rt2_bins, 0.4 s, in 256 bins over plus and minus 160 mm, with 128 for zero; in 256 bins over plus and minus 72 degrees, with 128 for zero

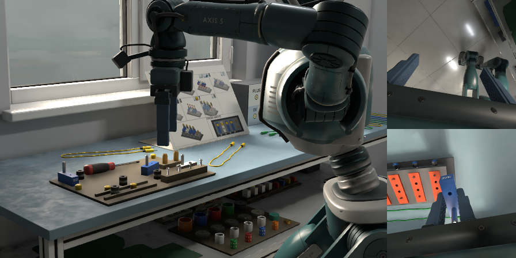R 2 -754 100, 0 2 -100, 52 86 2, 21. L 347 370 259, 0 0 -100, 0 -100 0, 110. Base. Camera 223 1364 475, 7 -98 -21, -100 -8 1

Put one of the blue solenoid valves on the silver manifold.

0 114 111 115 128 128 116 255 128 128 128 128 128 128 0 128 128 128
